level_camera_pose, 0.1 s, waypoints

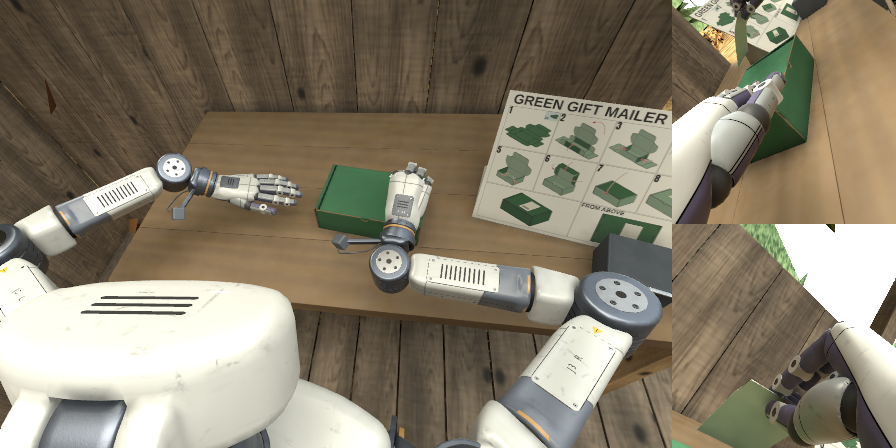R 93 547 522, 26 47 84, 14 -88 45, 0, tips 16 40 124, 21 51 126, 4 52 125, -12 49 121, -27 49 110. L -239 656 535, 34 94 1, -94 34 -1, 29, tips 55 -104 74, 27 -142 99, 4 -153 102, -18 -145 97, -40 -123 85. Base. Camera 1533, -8 80 60, 100 10 0
R523637381526547584514412545000t500500500i500500500m500500500r500500500l500500500 L440664384534594501406534499029t500500500i500500500m500500500r500500500l500500500 B500500500

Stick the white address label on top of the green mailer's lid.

R516637385529547583516412545000t501510497i499492497m501497498r500499500 Li500498498l499500500
